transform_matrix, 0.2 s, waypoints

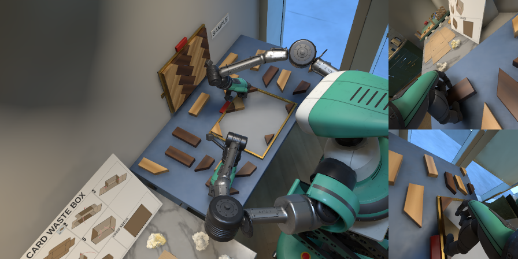R 598 -151 844, 1 2 -100, -56 -83 -2, 31, tips 16 16 108, 16 79 108, 6 44 69, -10 41 61, -22 40 55. L 441 243 813, -1 1 -100, -1 -100 -1, 22, tips 17 -21 107, 17 -72 107, 6 -44 71, -10 -40 63, -21 -40 57. Base. Camera 62 665 1990, 43 -41 -81, -81 -57 -14
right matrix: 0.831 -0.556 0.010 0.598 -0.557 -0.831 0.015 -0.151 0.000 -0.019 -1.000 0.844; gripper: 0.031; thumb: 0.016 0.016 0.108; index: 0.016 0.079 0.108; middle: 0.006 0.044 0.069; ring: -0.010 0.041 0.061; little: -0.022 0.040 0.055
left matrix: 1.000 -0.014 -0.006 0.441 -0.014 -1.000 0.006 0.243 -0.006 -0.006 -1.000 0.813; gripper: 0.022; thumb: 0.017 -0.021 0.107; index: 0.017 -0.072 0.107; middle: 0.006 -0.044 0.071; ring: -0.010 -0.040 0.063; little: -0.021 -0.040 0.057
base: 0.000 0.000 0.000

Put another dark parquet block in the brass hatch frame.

right matrix: 0.947 -0.322 0.006 0.614 -0.322 -0.946 0.026 -0.173 -0.003 -0.027 -1.000 0.848; gripper: 0.030; thumb: 0.016 0.015 0.108; middle: 0.006 0.044 0.073; ring: -0.010 0.039 0.064; little: -0.022 0.040 0.058
left matrix: 1.000 -0.022 -0.004 0.441 -0.022 -1.000 0.006 0.242 -0.005 -0.006 -1.000 0.829; gripper: 0.008; thumb: 0.018 -0.038 0.101; index: 0.020 -0.056 0.101; middle: 0.006 -0.044 0.068; ring: -0.010 -0.040 0.060; little: -0.021 -0.040 0.055
